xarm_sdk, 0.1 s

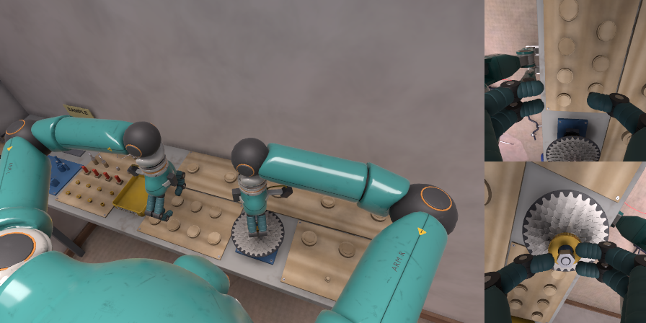R 339 -48 125, 0 2 -100, -91 -42 -1, 22, tips 0 -20 129, 12 19 130, -12 18 130. L 310 172 140, -1 2 -100, 100 -1 -1, 45, tips 0 32 130, 12 -30 131, -12 -31 131. Base. Camera 13 -206 749, 59 31 -74, 36 -93 -10
right.set_servo_cartesian([338.8, -48.4, 124.5, -179.7, 1.0, -65.0])
right.set_gripper_position(145)
right.move_thumb(0.0, -20.0, 129.2)
right.move_index(11.5, 18.7, 130.3)
right.move_middle(-11.5, 18.5, 130.3)
left.set_servo_cartesian([309.5, 171.7, 140.0, -179.3, -1.1, 89.6])
left.set_gripper_position(305)
left.move_thumb(0.0, 32.0, 129.5)
left.move_index(11.5, -30.2, 130.6)
left.move_middle(-11.5, -30.5, 130.9)
base.move(0.0, 0.0, 0.0)

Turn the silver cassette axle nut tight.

right.set_servo_cartesian([339.1, -48.2, 124.6, -179.0, 0.6, -39.4])
right.set_gripper_position(142)
right.move_thumb(0.0, -19.2, 129.3)
right.move_index(11.5, 18.4, 130.2)
right.move_middle(-11.5, 18.6, 130.2)
left.set_servo_cartesian([309.3, 171.4, 139.8, -179.3, -1.1, 89.6])
left.set_gripper_position(307)
left.move_thumb(0.0, 32.7, 129.6)
left.move_index(11.5, -30.9, 130.6)
left.move_middle(-11.5, -30.6, 130.8)
base.move(0.1, -0.2, 0.0)
